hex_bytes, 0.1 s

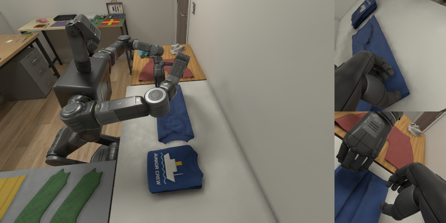R 44 585 847, -1 100 1, -8 -1 100, 33, tips 15 23 124, 21 71 125, 4 71 125, -12 72 122, -28 74 110. L -83 655 911, 0 100 0, -7 0 100, 33, tips 15 -22 125, 21 -71 125, 4 -71 125, -12 -71 122, -28 -74 109. Base. Camera 709, -1 72 70, 100 2 0

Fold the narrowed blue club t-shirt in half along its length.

7D9893860800800800A858008008008008008008008008008008008008008008008077F5823800800800A56800800800800800800800800800800800800800800800800800800
